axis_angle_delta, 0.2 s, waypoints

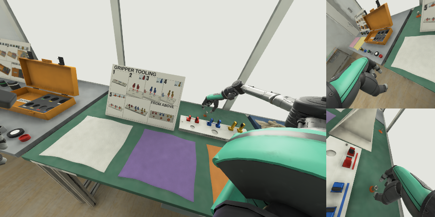R 374 -695 874, -1 0 -100, 97 25 -1, 21, tips 15 22 125, 15 72 126, 7 43 74, -10 40 66, -21 39 59. L 501 131 986, -1 0 -100, -100 -8 1, 22, tips 15 -21 125, 15 -72 126, 7 -43 74, -10 -40 66, -21 -39 60. Base. Head -40 29. Camera 143 -59 1274, 58 -57 -58, -64 -76 11

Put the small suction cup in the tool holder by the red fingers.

right position: 0.1 -0.1 -1.0; rotation: -1.00 -0.05 0.03 0.7; gripper: 2.1; thumb: 0.0 0.0 0.0; index: 0.0 0.0 0.0; middle: 0.0 0.0 0.0; little: 0.0 0.0 0.0
left position: 0.0 0.0 0.0; gripper: 2.2; thumb: 0.0 0.0 0.0; index: 0.0 0.0 0.0; middle: -0.1 -0.1 -0.1; ring: 0.0 0.0 -0.1; little: 0.0 0.0 0.0
base: 0.0 0.0 0.0
